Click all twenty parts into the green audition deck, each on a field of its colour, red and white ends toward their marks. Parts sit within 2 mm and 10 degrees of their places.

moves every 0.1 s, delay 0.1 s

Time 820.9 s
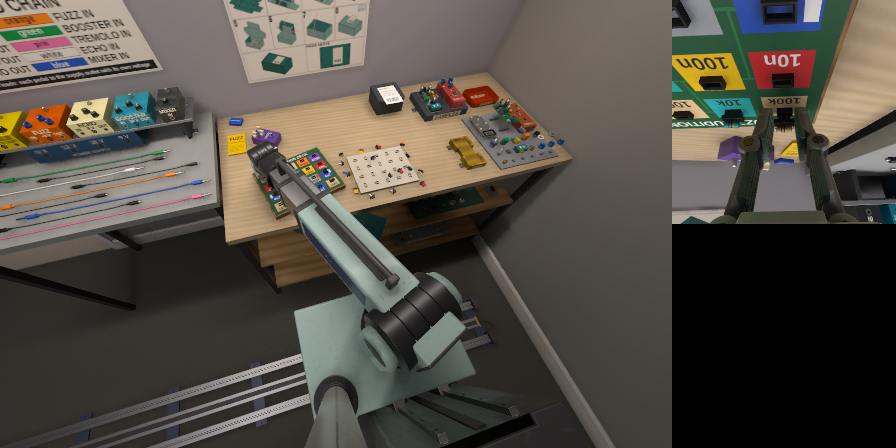C561 R431686407475587543414500449021e461634363

hold
hold
hold
R500500501499500500510
R501500501499500500506
hold
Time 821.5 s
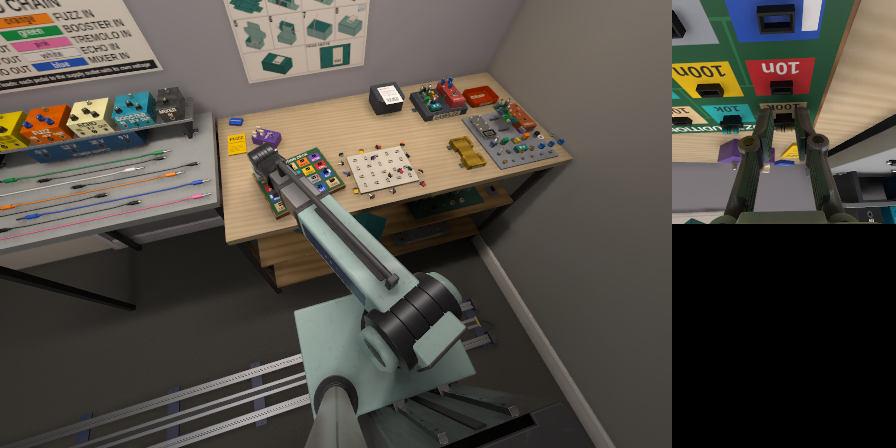C561 R431687407475587543413500450029e461635363

R499498501
R495493506
R492488512
R493490512
hold
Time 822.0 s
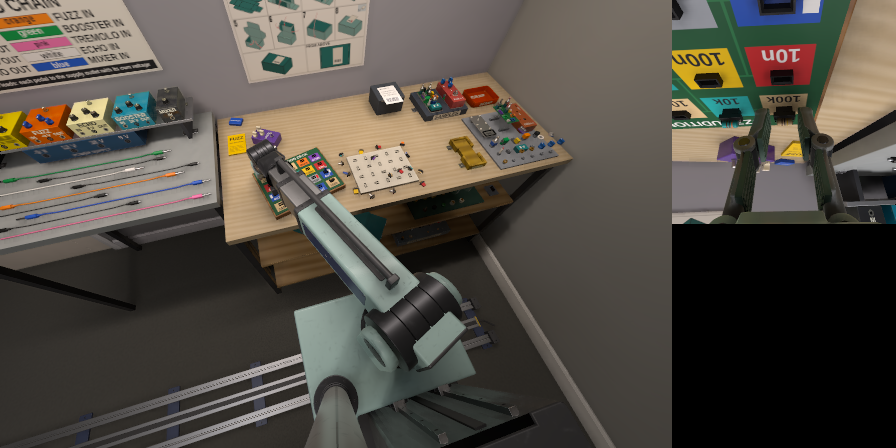C561 R430685410475587543413500450027e459633366

hold
hold
R500500500501500500473
hold
hold
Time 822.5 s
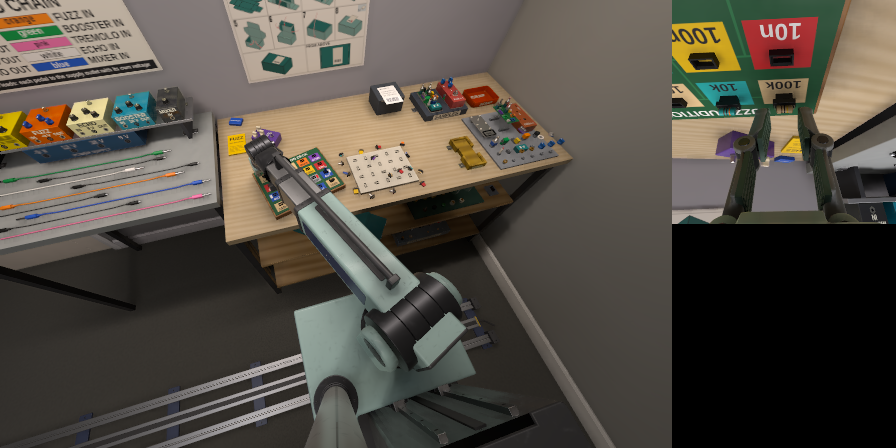C561 R429684411475587543413500450017e459632366

hold
R500504500
R500510501
R500512501
hold
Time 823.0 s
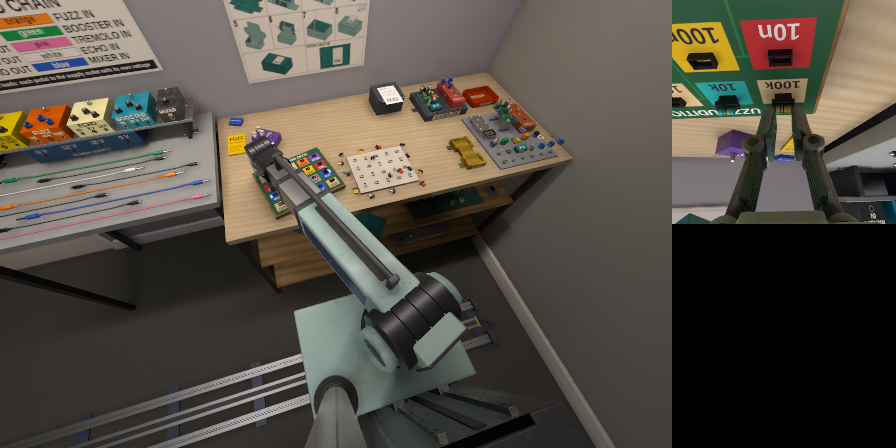C561 R429684411475586544414500450015e458633367

R500508501
R500504500
R500501500
R501499500
R501498500
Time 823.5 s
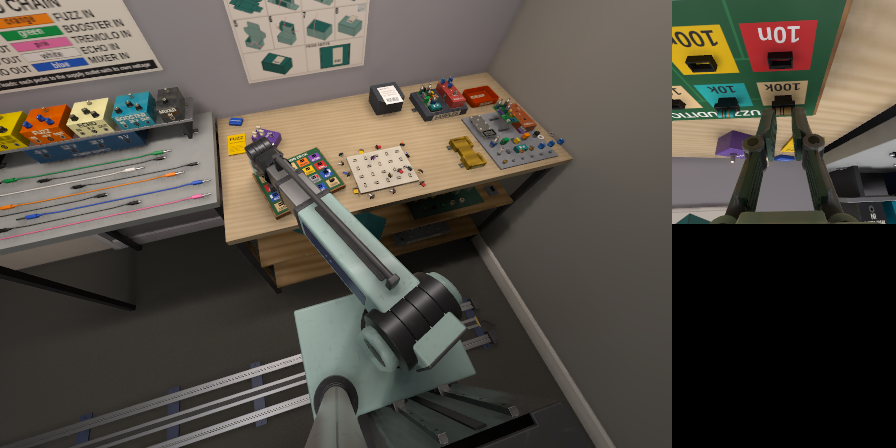C561 R429684411475586544413500450015e459633366

hold
hold
hold
R501499500500500500510
R500500500500500500508
hold
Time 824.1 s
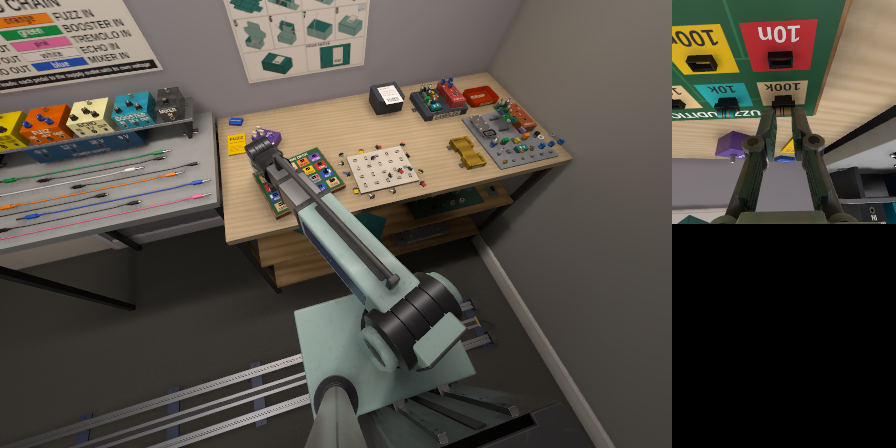C561 R429684411475587543413500450021e459633366

R500501500
hold
R500500499
R501495499
R502490498
R506484497499496499500
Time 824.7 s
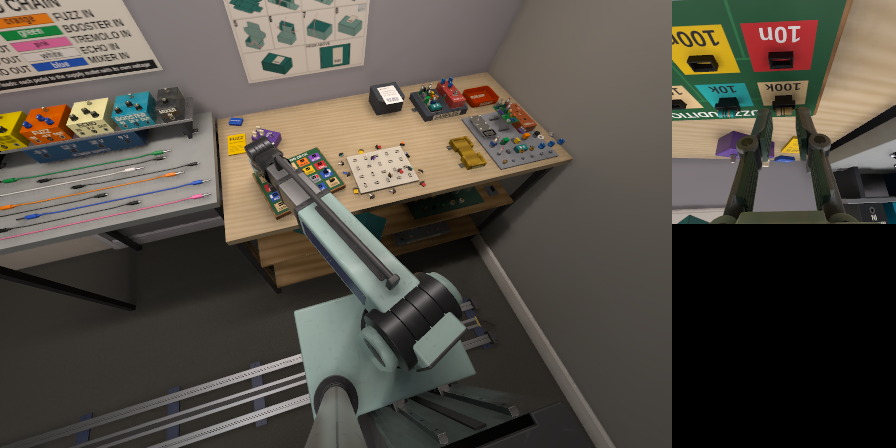C561 R429684411475587543413500450023e459632366

R511482496498492497500
R522485496497487494500
R534491495497483492500
R548495494497480491500
R559498492496479491512
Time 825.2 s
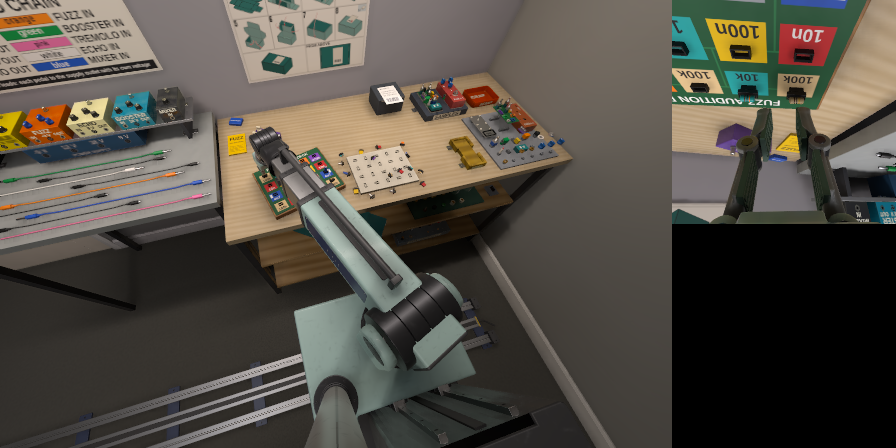C561 R438678409475590536423504437023e468626368

R565499490496478490500
R568500490496478490500
R568500490496478490500
R568500490496479490500
R568500490496479490500
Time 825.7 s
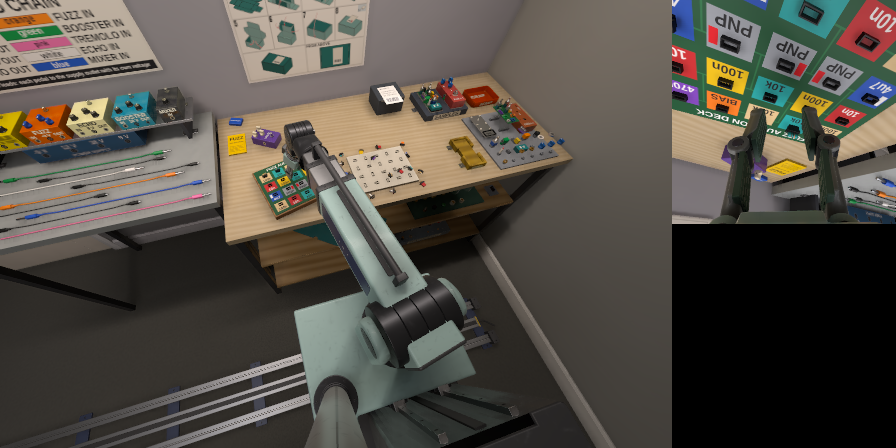C561 R466677405478595523447509415035e491623369

R568500490496479490500
R568503490496479490500
R568506490496479490500
R566513490496478489500
R563519491496478489500
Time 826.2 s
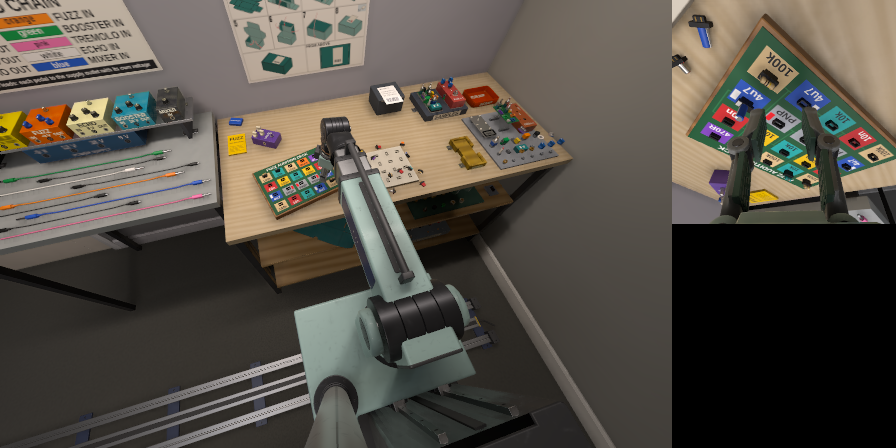C561 R495678401486598512477509403035e510623369

R555524492496478489500
R546525494496480490500
R533522495497483492500
R522516497498487494500
hold
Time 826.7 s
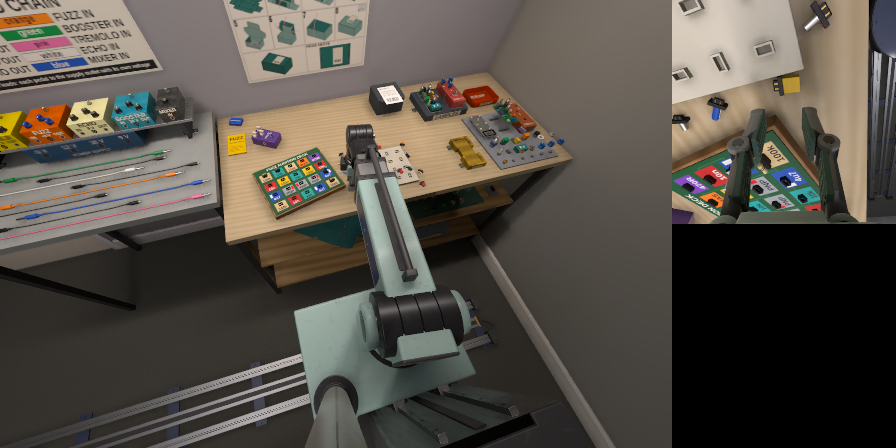C561 R515688398497600504507504400035e520630370

R505503500499497498500
hold
hold
R500500500
hold
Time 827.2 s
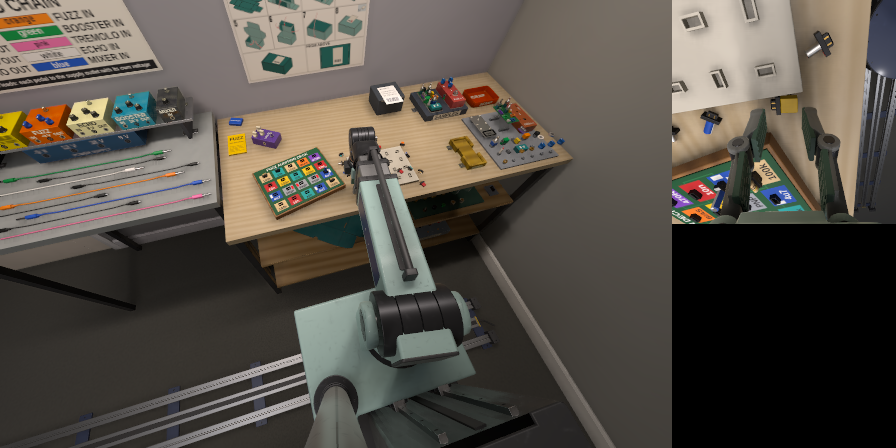C561 R517689398499600503512503401035e521630371

R499503500
R499507500500500499500
R498511500
R499513500
R499513500
R500510500
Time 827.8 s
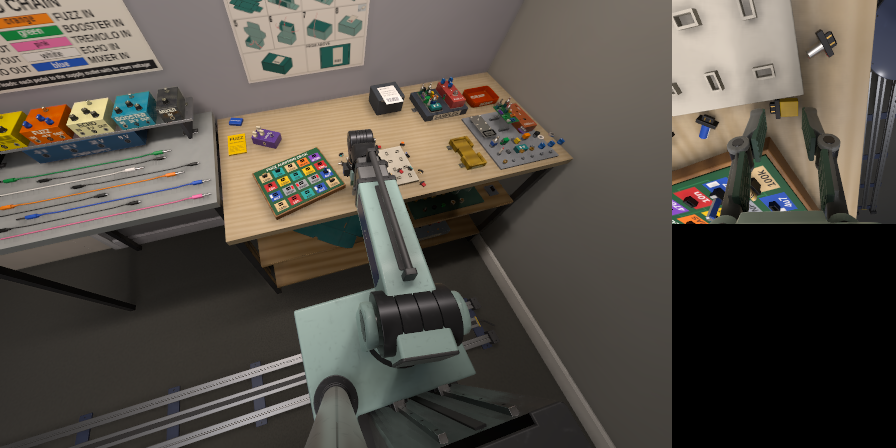C561 R517693398500600503512503401035e520634371

R500506500
R500503500
hold
R500501500501499500465
hold
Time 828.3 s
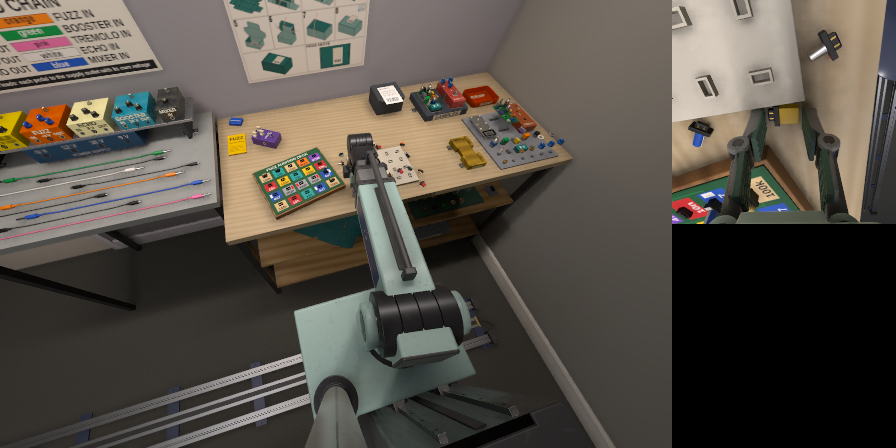C561 R517695398500600503512503401035e520635371

hold
R500500500500500500500
hold
hold
R500495500
R500491499500501500500
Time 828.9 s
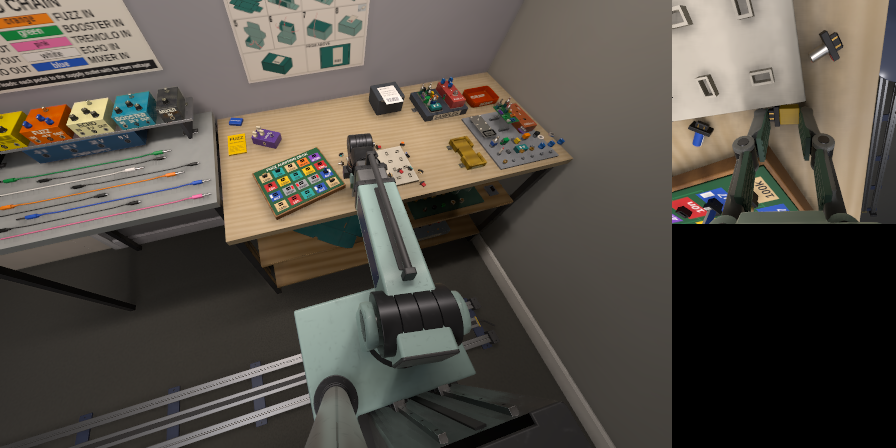C561 R517695398500600504512504401028e520635371

R500486499500504500500
R500483499500509500500
R499486498500515500500
R499491497500520500500
R498496496500523500500
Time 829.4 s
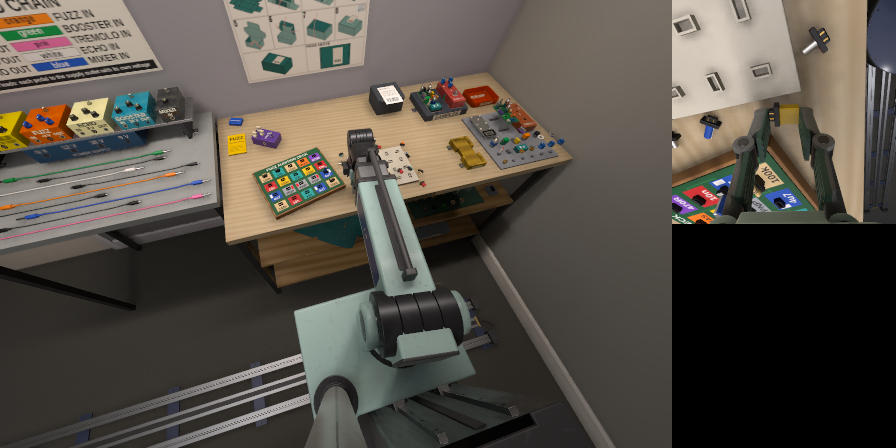C561 R516689397500600504500504400028e519630370

R497498495500525500500
R497500495500525500500
R497500494500525500500
R497500494500524500500
R497500494500524500500
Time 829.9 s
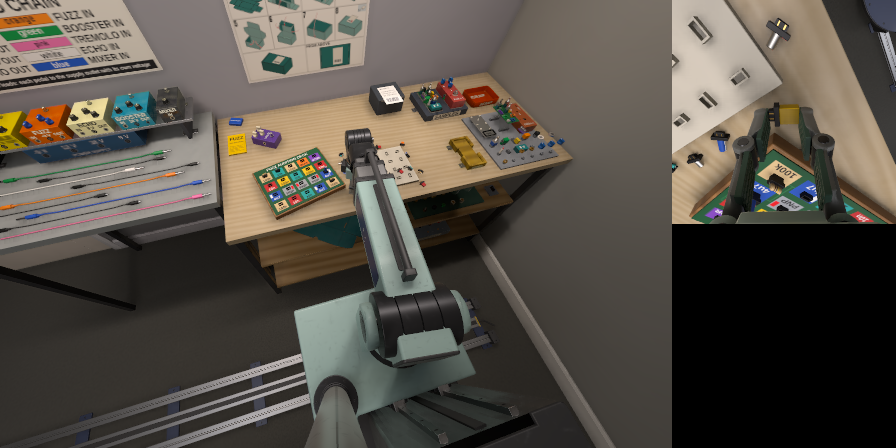C561 R515689395502600504465504406028e518630368

R498500494500525500500
R498500494499525500500
R498500494499525500500
R497500495500525500500
R497501495500525500500
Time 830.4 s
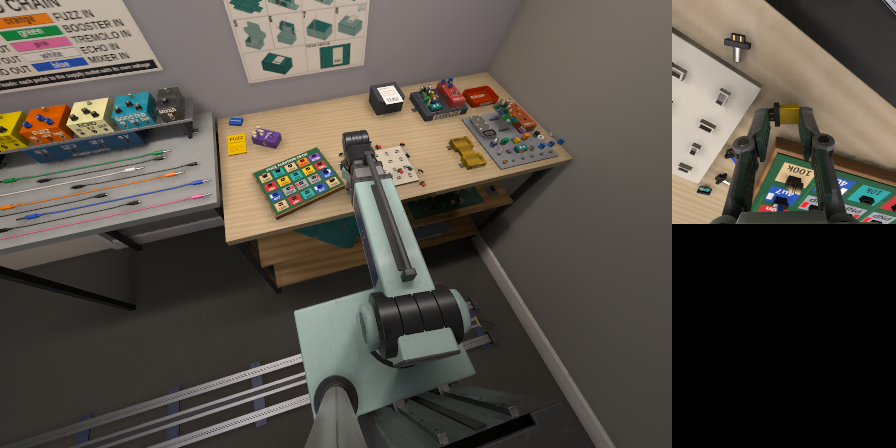C561 R514689392503600502434504425028e517630366

R497502495500524500500
R498505495500524500500
R498508496500523500500
R499508497500520500500
R499507498500515500500
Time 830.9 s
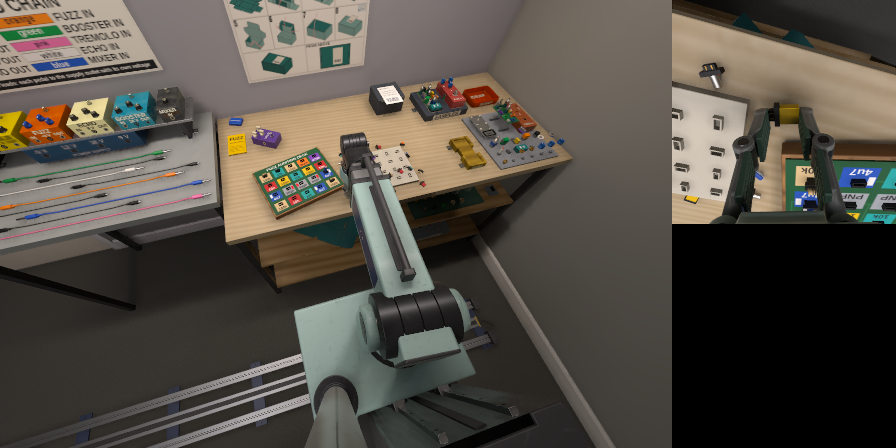C561 R513691390504600501412504453028e516632365

R499504499500509500500
hold
hold
hold
R501504500500500501500
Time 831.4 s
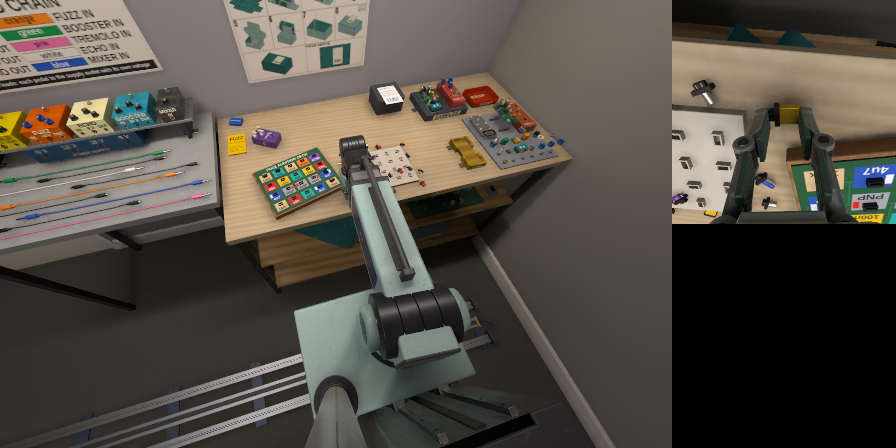C561 R513692390504600501407504463028e515633365

R501507500
R501509500
R500508500
hold
R500503500500500500510
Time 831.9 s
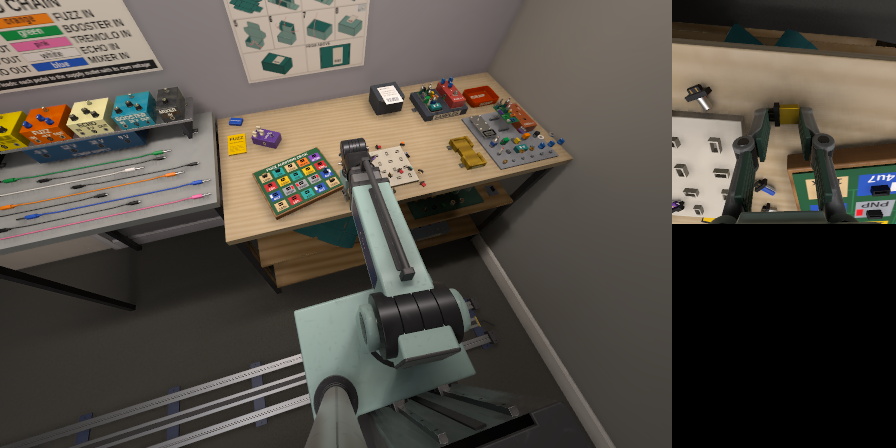C561 R513695390503600501407503463028e516635365

R500501500500500500507
hold
hold
hold
hold
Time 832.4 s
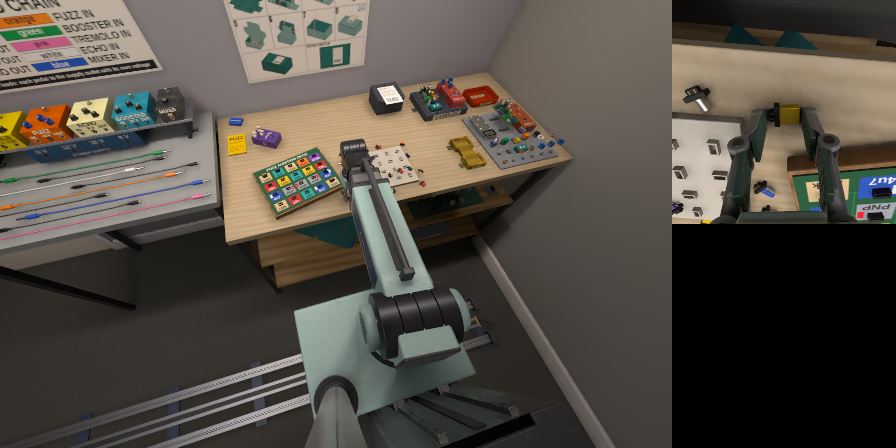C561 R513695390503600501407503463035e516635365

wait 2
R500496500
R500492500
R500489500499497498500
R499489500498493495500
R499492501496487492500
R499494500495483489500
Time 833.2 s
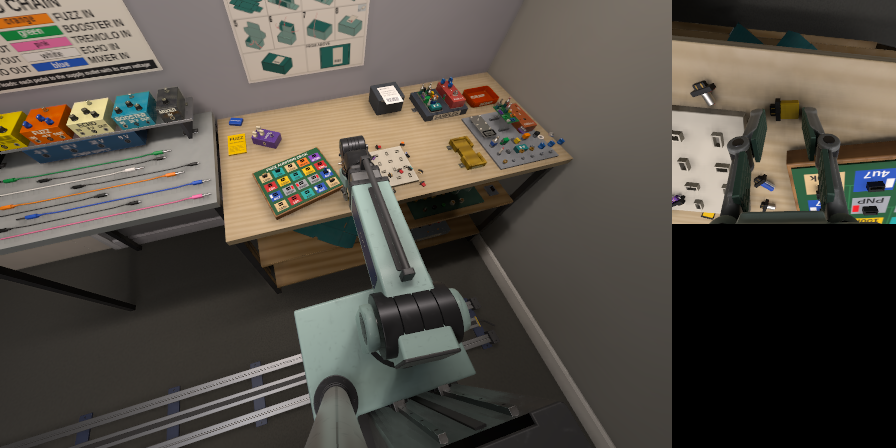C561 R513692390506600500409506458035e514632366

R499496500494481488500
R498497500494480487489
R498497500494480487500
R498498499494479487500
R499497499494479487500
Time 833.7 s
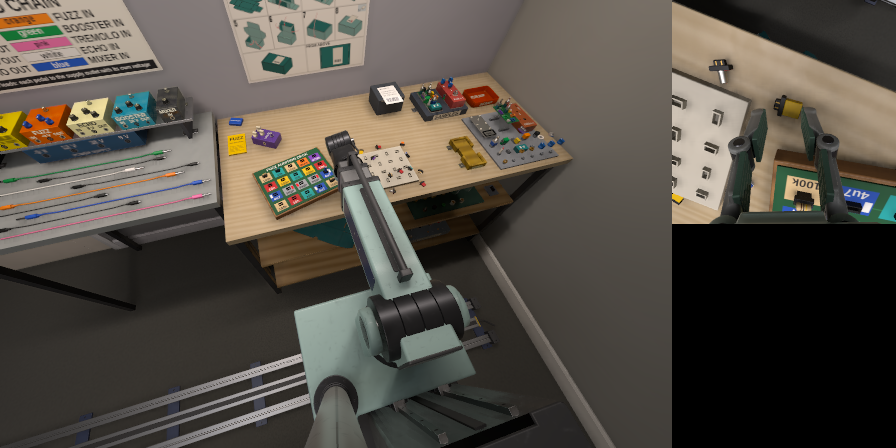C561 R513690390525597496427516434024e504633368

R499497499494480487500
R499497499494480487500
R499498499494480488500
R499498499494480488500
R499499499494480487500
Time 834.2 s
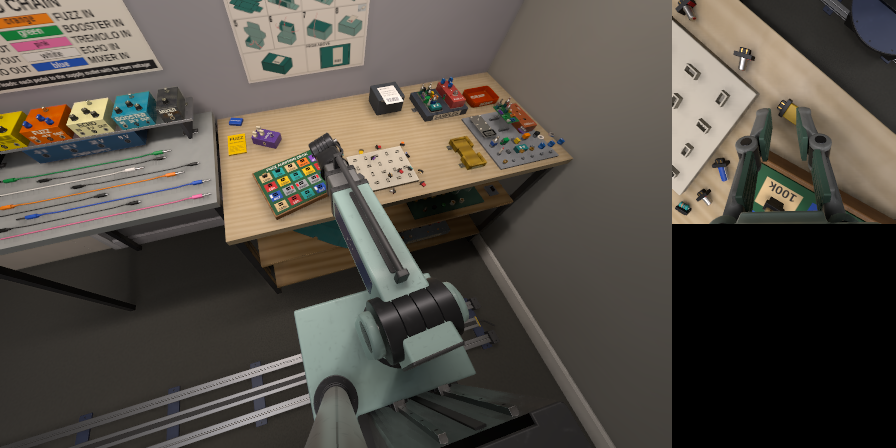C561 R512689390543590498453520414024e496635367

R499499499494480487500
R499499498494479487500
R499499498494479487500
R499499498494480487500
R499499498494480487500
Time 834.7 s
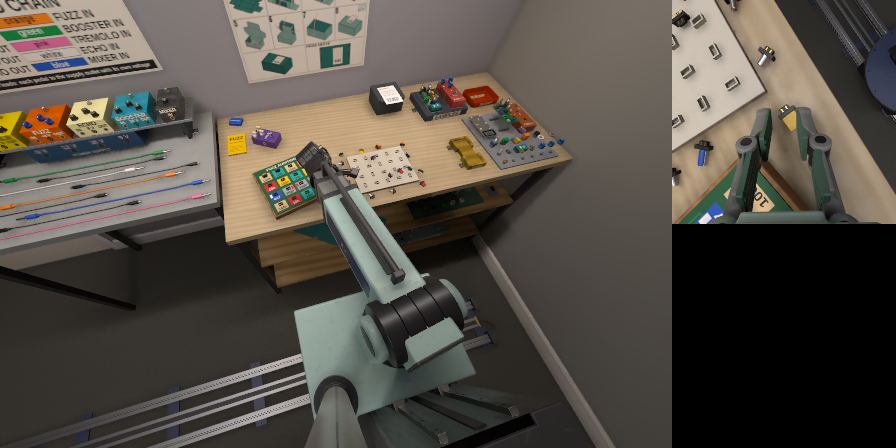C561 R512688389559580506485518403024e488639363

R500500498494480487500
R500500498494480488500
R500500498494480488500
R499500498494480488500
R499500499495480488500
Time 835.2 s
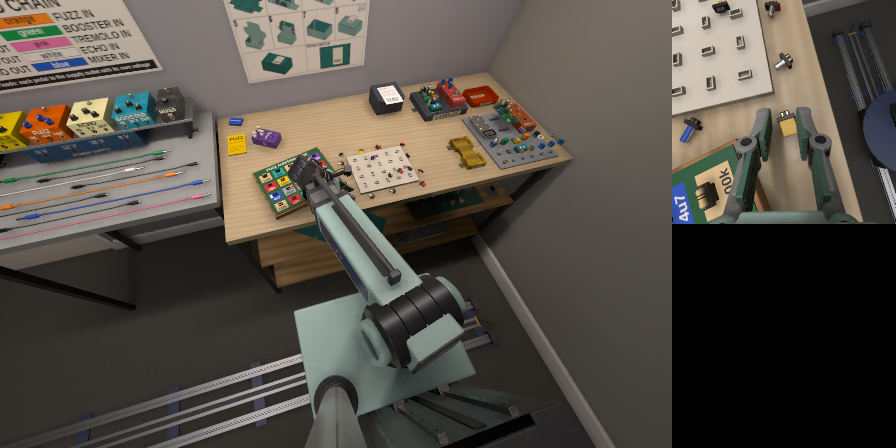C561 R511688388570570518517509402024e484644355

R500500499496483490500
R500500499497488492500
R500500499498493495500
hold
hold
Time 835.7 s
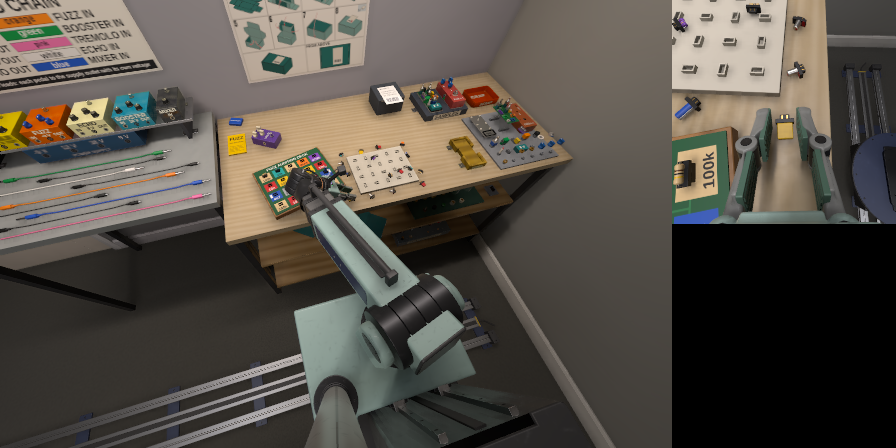C561 R511688388573562529537500407024e483647350

hold
R500507500
R500514500
R500517500
R500515500
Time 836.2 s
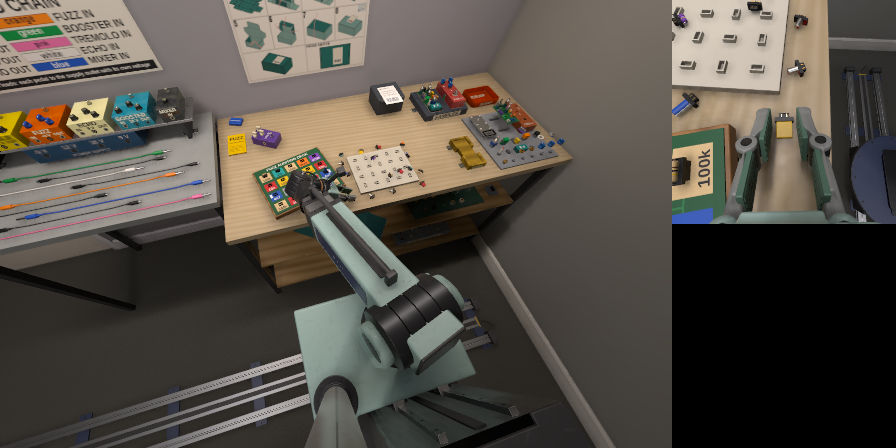C561 R511691388573561529537500407024e482650350

R500510500
hold
hold
hold
R500500500500500501476
hold
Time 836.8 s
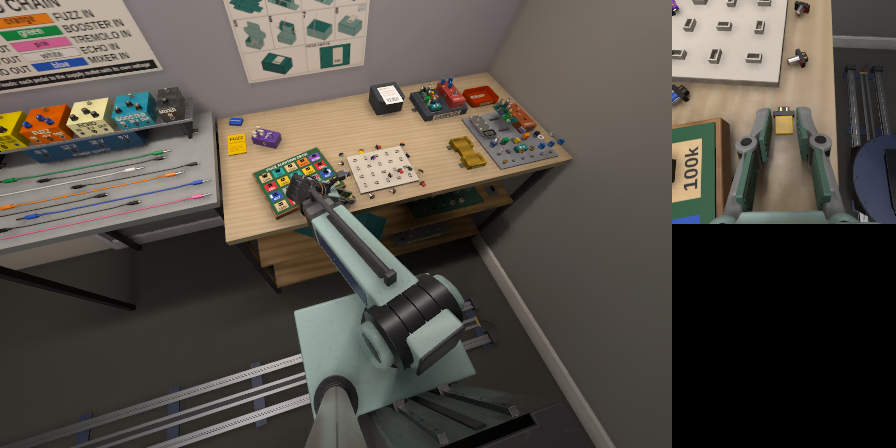C561 R511694388573562529537500407024e482652351

hold
hold
hold
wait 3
R500494500
R499487500
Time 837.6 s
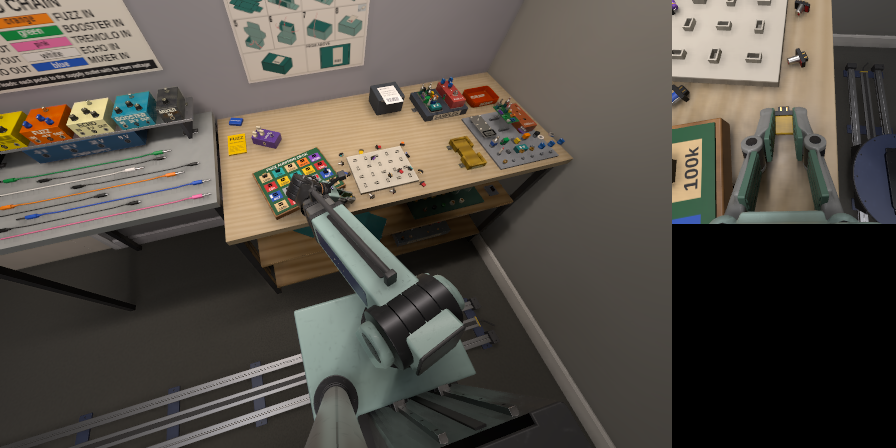C561 R511694388573562529537500407017e483651351

R498476500501502503500
R496469501502505507500
R492467503504508512500
R486472505506511516500
R480480506507513518500
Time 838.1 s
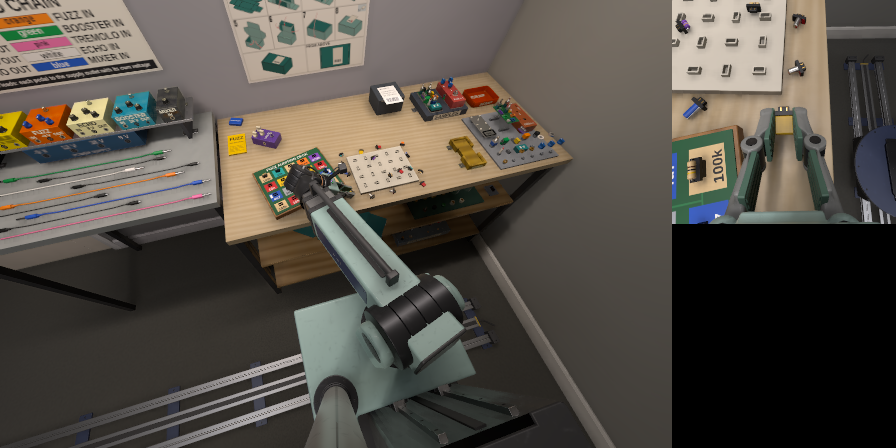C561 R509684388568568527531506405017e483639352

R475488507507513519500
R473494508507513519500
R472497508507513520500
R471498508507513520500
R471499508507513520500
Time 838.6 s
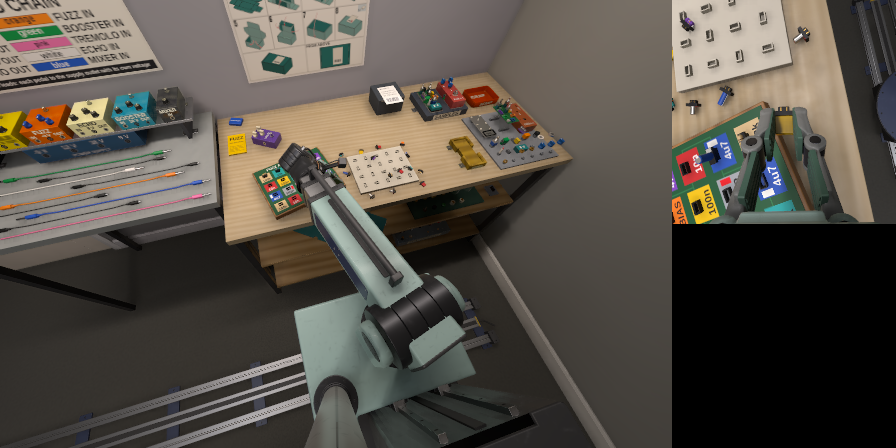C561 R499679391552582523508522403017e482630357

R471499508506513520500
R471499508506513520500
R471499508507513520500
R471499507507513520500
R471500507507513520500
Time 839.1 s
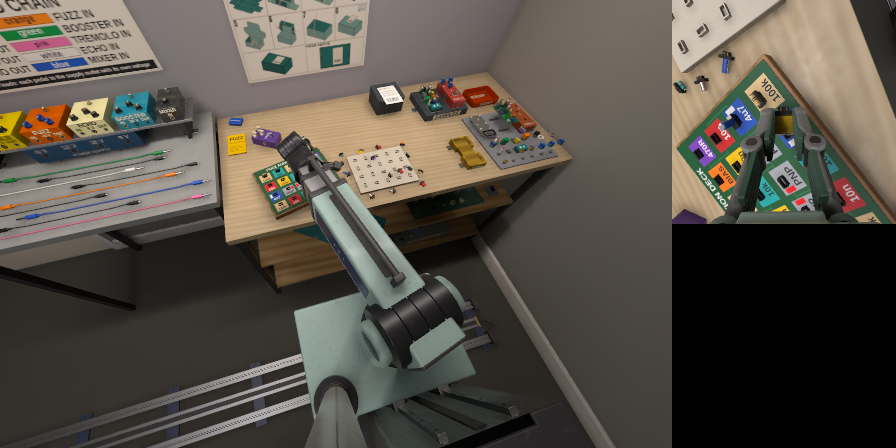C561 R486679395531592524482530406017e481625359

R471500507507513520500
R471500507507513520500
R471499507507513520500
R471499507507513521500
R471500507507513521500
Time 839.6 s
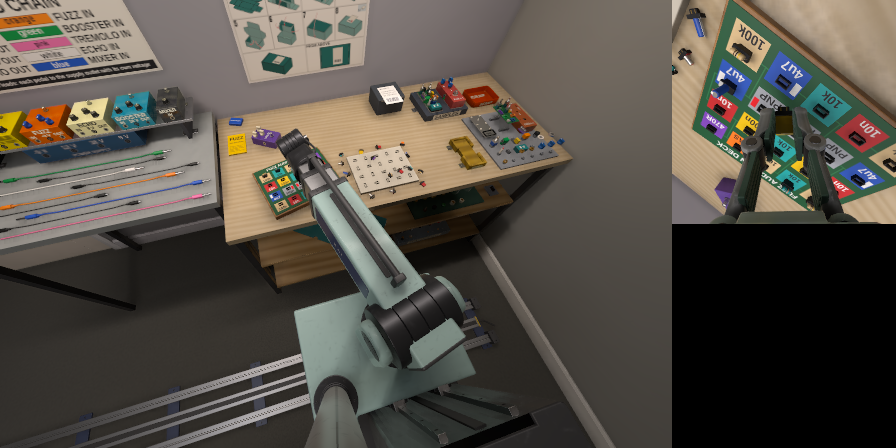C561 R474679398508595530455530416017e482624359

R471500507507513520500
R471500507507513520500
R471500507507513520500
R471501507507513520500
R472502506507513520500
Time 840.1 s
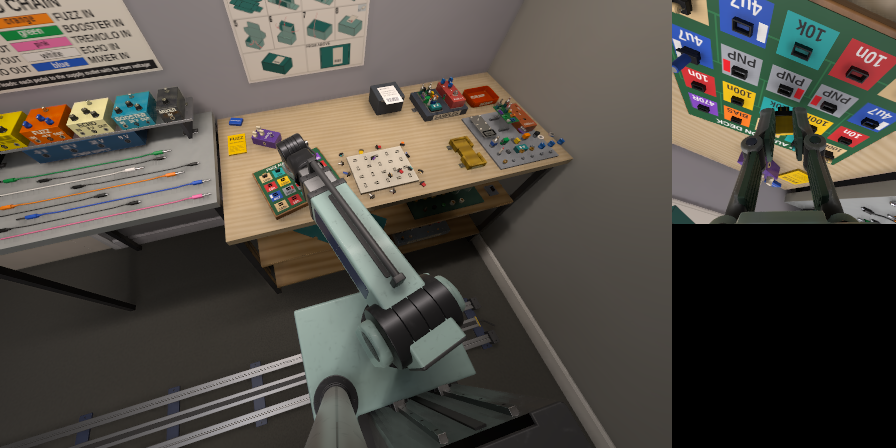C561 R461679401487591540432521430017e481627356

R473502506507513520500
R476505505507512520500
R480508504506512520500
R486509502505510516500
R491507501504508512500
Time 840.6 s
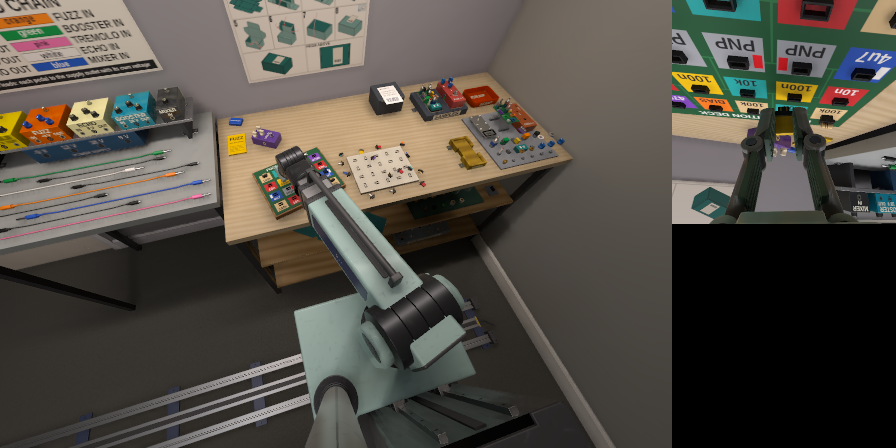C561 R451681403471580552416505445017e481633352

hold
R498502500501502503500
hold
hold
hold
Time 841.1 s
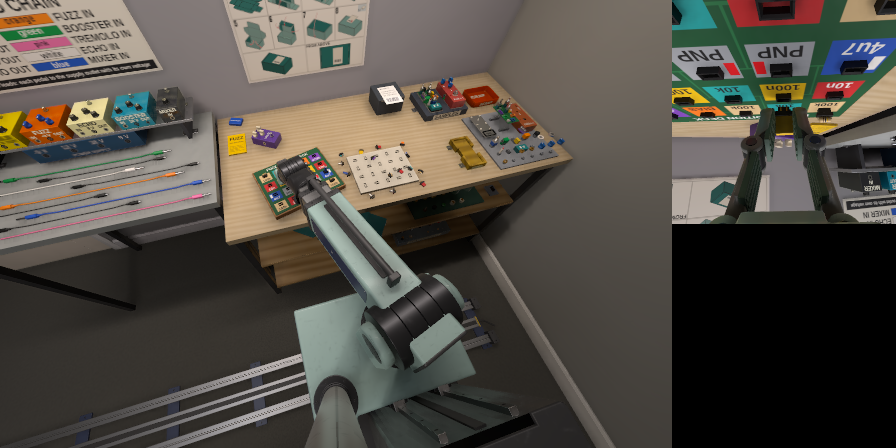C561 R449682403468576556413500450017e481636350

R500503501
R500506501
R500509501
R500509500
R500510500
R500510500
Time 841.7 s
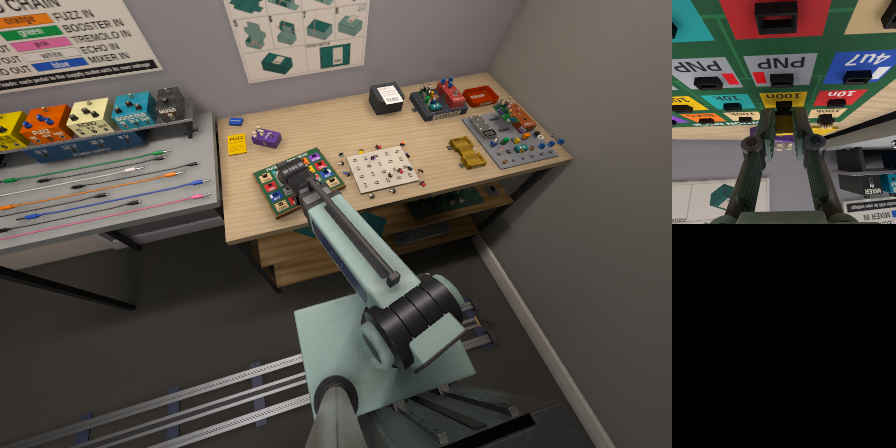C561 R449685403467576556414500450017e481638350

R499508501
hold
R500503501
R500500500
R500499500
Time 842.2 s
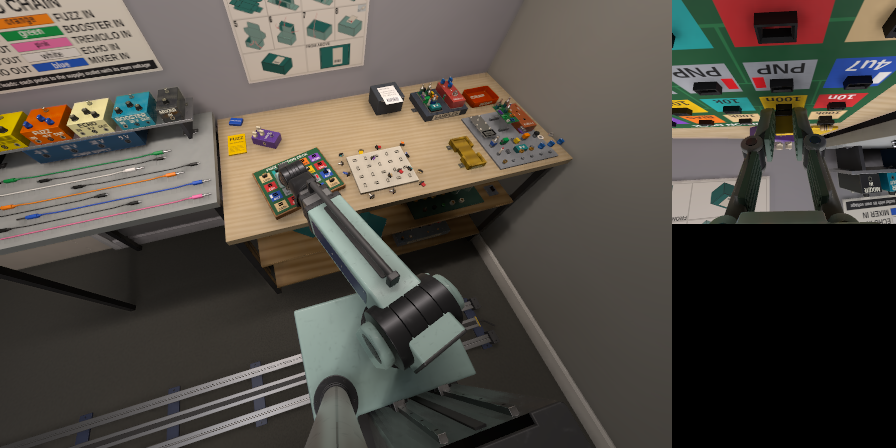C561 R449685403467576557413500450017e481638350

R500499500
hold
hold
hold
R500506500
R500511501
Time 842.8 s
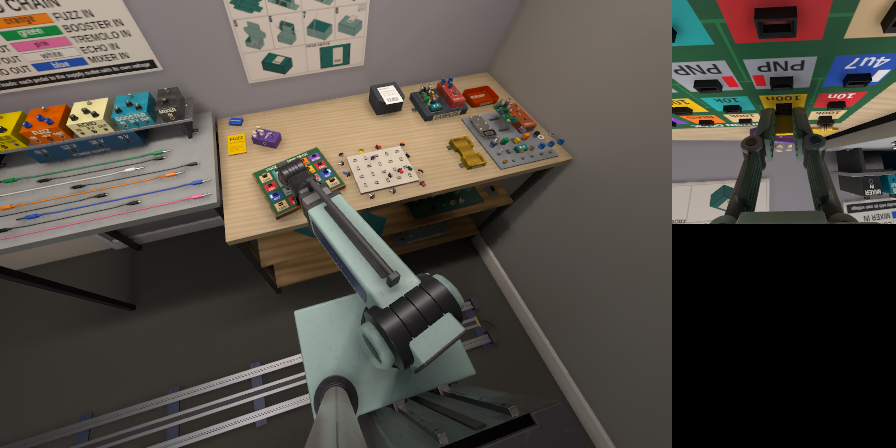C561 R449685403468576556413500450017e481638350

R499515501
R499519502
R499518502
R499515503
hold
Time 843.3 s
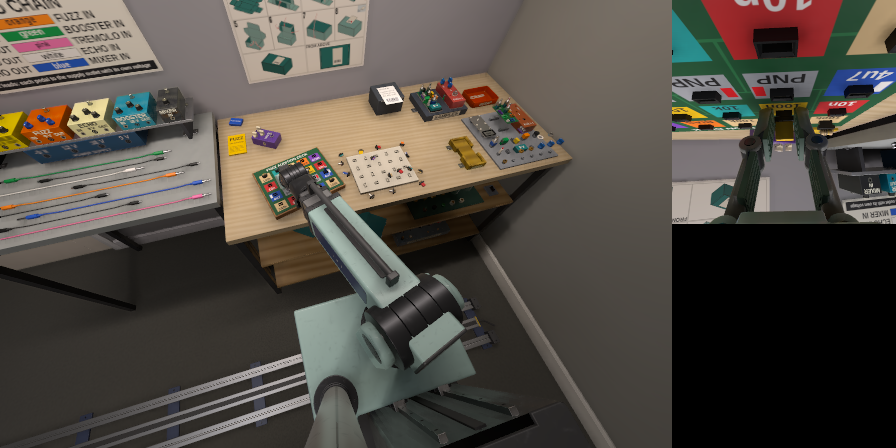C561 R449687404467574558413500450020e481641351

R499513503
R499506502
R499500502
R500497501
R500495501
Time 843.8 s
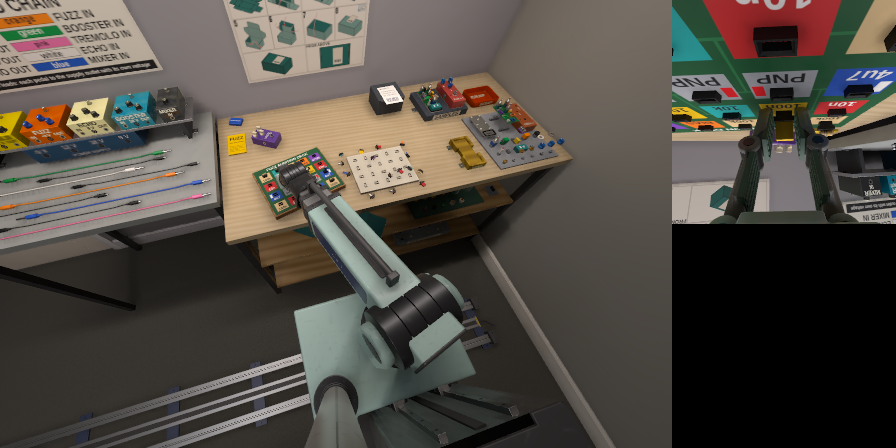C561 R449687403467576556414500450020e481639350

hold
hold
hold
hold
R500497499
hold
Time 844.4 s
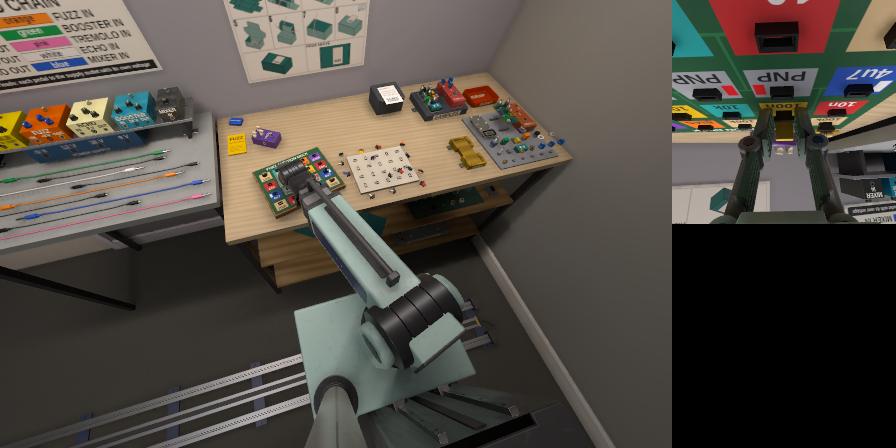C561 R449686403468577556413500450020e481639351

hold
R500499499501500501510
R500500499501500501504
hold
R501500499
R502495498
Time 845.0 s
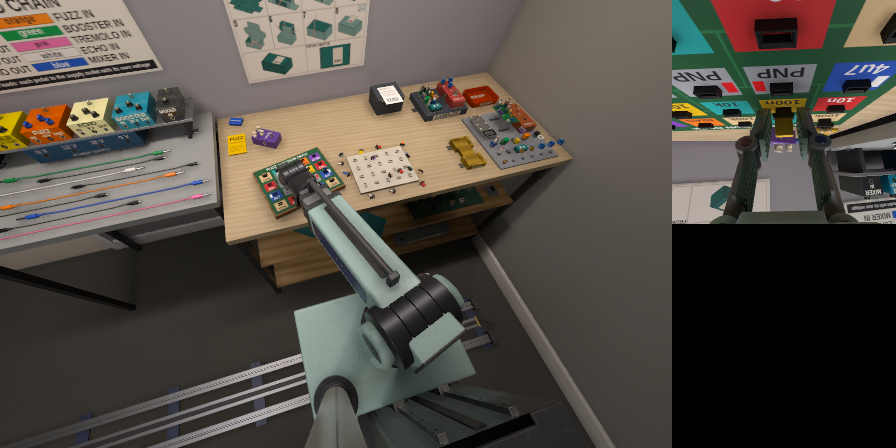C561 R449686403467576556413500450024e481639350

R503488496
R507482496498500499500
R511480500497501499500
R520484508495503499500
R530490516494504500500
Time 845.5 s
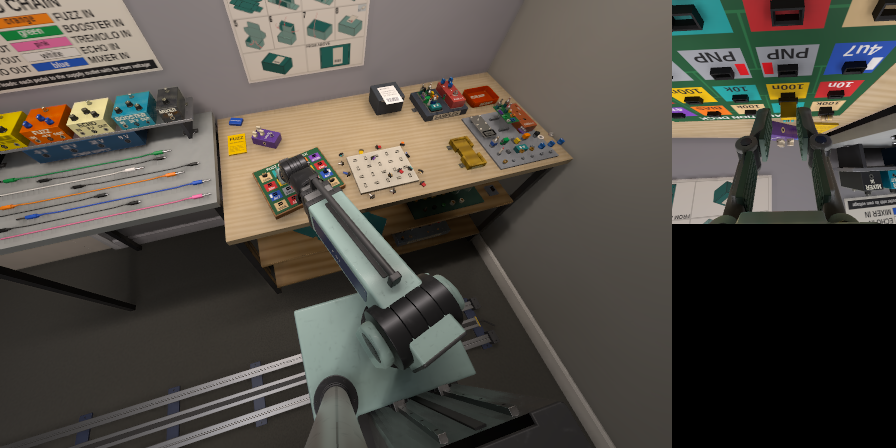C561 R453680403468578554413499451024e484633351

R541495524494504500500
R550498530493504500507
R556500533493505499500
R558500535493505499500
R559500535493505499500
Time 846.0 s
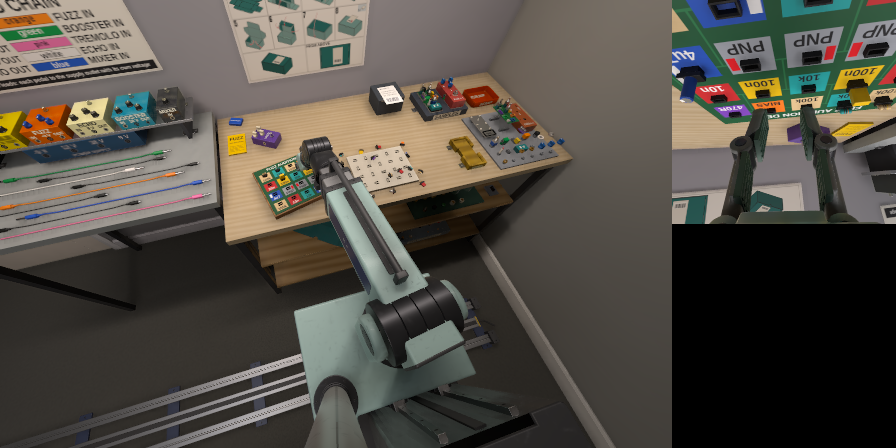C561 R473678415472583548410494457031e498629364

R559499535493505499500
R559500535493505499500
R559500535493505499500
R559500535493505499500
R559499535493505499500
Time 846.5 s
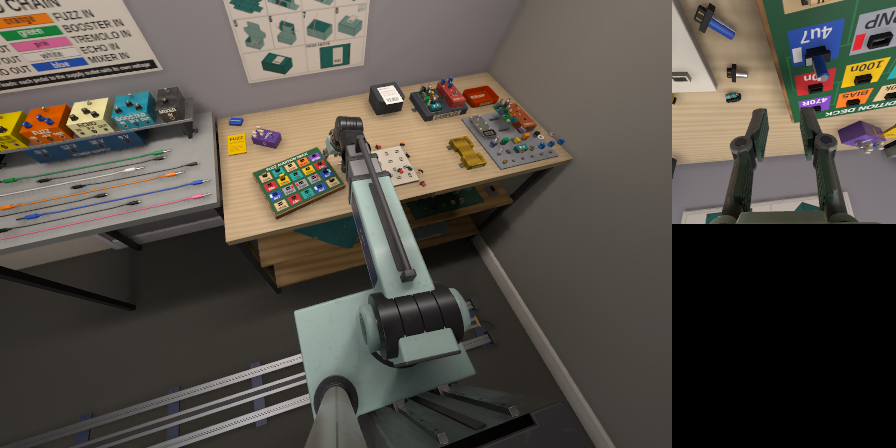C561 R499678430476588541407491464031e516627382

R560499535493505498500
R559500535493505498500
R559500535493505499500
R559501535493504499500
R558505535493504499500
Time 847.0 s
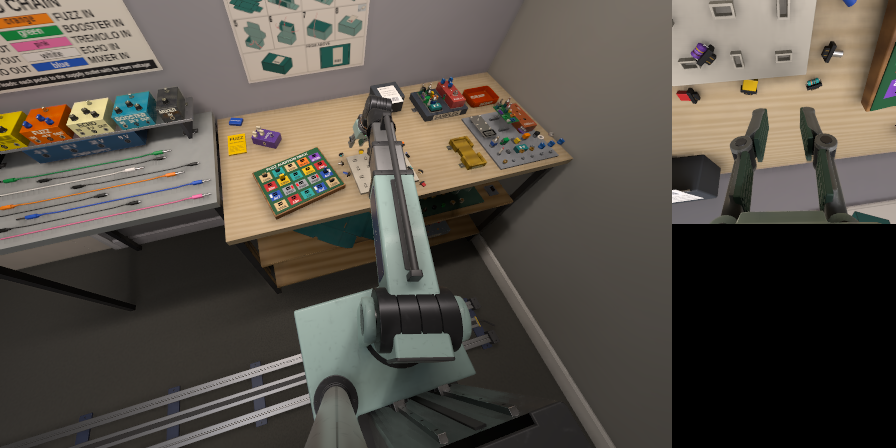C561 R524678445479592533405489472031e535625401

R556510533493505499500
R549516529493505499500
R541519524494505499500
R529518517495504499500
R519514512496503499500
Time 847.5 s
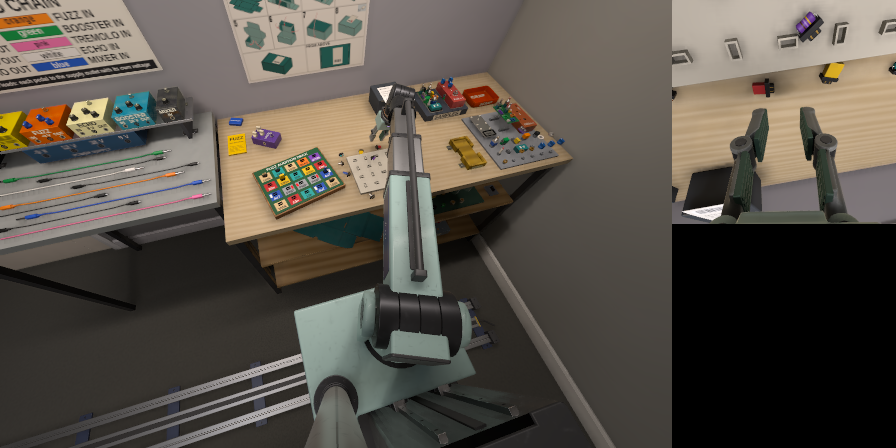C561 R544684457482595525403487479031e551629417

hold
hold
hold
hold
R499510500
R498519500499500499500
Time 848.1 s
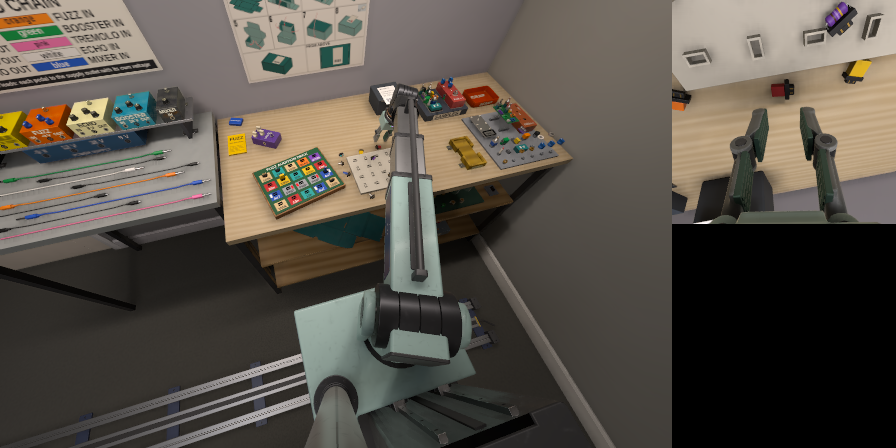C561 R546686458483596523403487481031e552631420

R498523500
R498520500
R499512499
hold
hold
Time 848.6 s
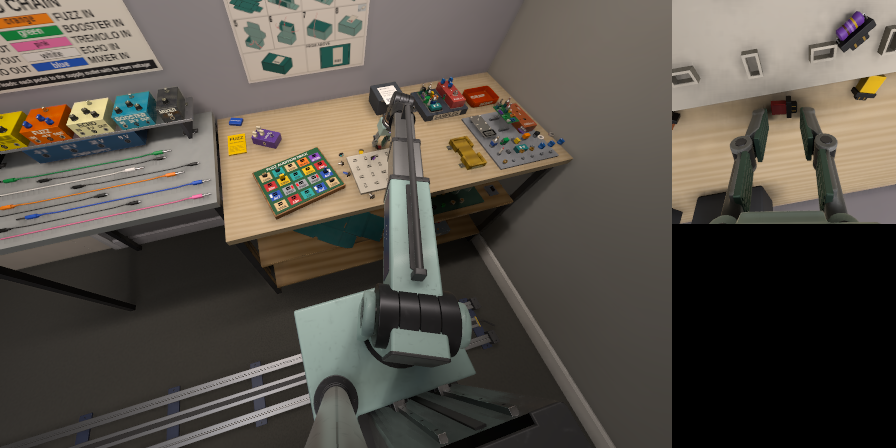C561 R545694458484596523403488481031e551637420

hold
R500500500500500500469
hold
hold
hold
